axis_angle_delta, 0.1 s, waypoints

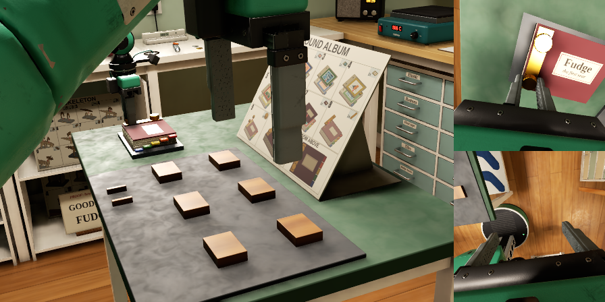R 411 -372 334, 0 0 -100, 0 -100 0, 110. L 509 596 58, 0 0 -100, 7 -100 0, 24. Camera 233 -752 474, 35 86 -36, 92 -40 -6

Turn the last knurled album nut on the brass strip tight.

right position: 0.0 0.0 0.0; rotation: 0.04 1.00 -0.05 0.4
left position: 0.0 0.0 0.1; rotation: -0.02 0.02 1.00 3.0; gripper: 3.5
